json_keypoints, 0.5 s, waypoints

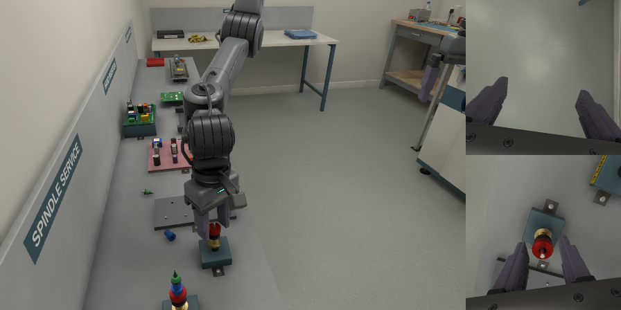R 456 -561 990, 0 0 -100, 33 -95 0, 43. L 494 -31 1205, 0 -2 -100, -57 -82 2, 94. Base. Camera 872 -699 1436, -78 33 -53, 39 92 1
{"right": {"points": [456.3, -561.6, 1110.0, 445.7, -531.7, 990.2, 466.1, -590.9, 989.9]}, "left": {"points": [493.1, -28.0, 1325.0, 461.0, -77.5, 1206.0, 526.2, 16.0, 1204.1]}, "base": [0.0, 0.0, 0.000]}

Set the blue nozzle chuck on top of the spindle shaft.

{"right": {"points": [423.7, -584.2, 1131.8, 421.2, -555.1, 1012.0, 439.4, -608.6, 1012.0]}, "left": {"points": [493.1, -28.1, 1325.1, 461.0, -77.5, 1206.0, 526.2, 15.9, 1204.2]}}
